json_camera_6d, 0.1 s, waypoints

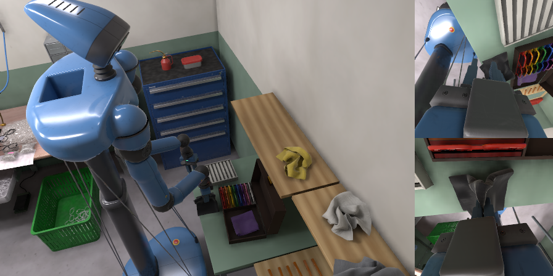R -7 344 1749, 9 75 65, 29 61 -74, 7. L -81 206 1825, 24 86 45, 91 -4 -41, 30. Base. Camera 1463, -9 -75 -66
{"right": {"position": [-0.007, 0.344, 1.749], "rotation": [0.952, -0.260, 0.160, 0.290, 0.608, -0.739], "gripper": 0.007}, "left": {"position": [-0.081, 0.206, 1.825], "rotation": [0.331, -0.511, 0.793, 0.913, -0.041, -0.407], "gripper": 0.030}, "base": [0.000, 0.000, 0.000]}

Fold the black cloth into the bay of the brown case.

{"right": {"position": [-0.008, 0.336, 1.742], "rotation": [0.953, -0.254, 0.164, 0.289, 0.607, -0.740], "gripper": 0.005}, "left": {"position": [-0.082, 0.206, 1.825], "rotation": [0.332, -0.510, 0.794, 0.914, -0.034, -0.404], "gripper": 0.030}, "base": [0.000, 0.000, 0.000]}
